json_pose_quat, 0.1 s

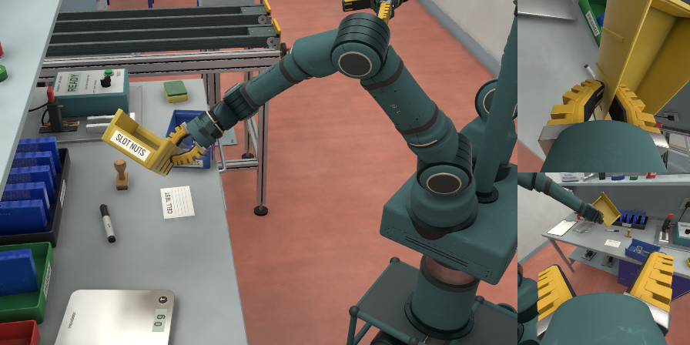R 419 -55 407, 30 91 -29, 95 -29 7, 87. L 567 496 212, 45 71 -54, 78 -3 62, 2. Camera -269 1322 982, 48 -66 -57, -80 -59 2
{"right": {"position": [0.419, -0.055, 0.407], "rotation": [0.332, -0.635, -0.494, -0.493], "gripper": 0.087}, "left": {"position": [0.567, 0.496, 0.212], "rotation": [0.042, -0.533, -0.696, -0.479], "gripper": 0.002}}

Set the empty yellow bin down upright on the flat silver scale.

{"right": {"rotation": [0.331, -0.635, -0.494, -0.493]}, "left": {"position": [0.540, 0.543, 0.211], "rotation": [0.006, -0.522, -0.737, -0.429], "gripper": 0.000}}
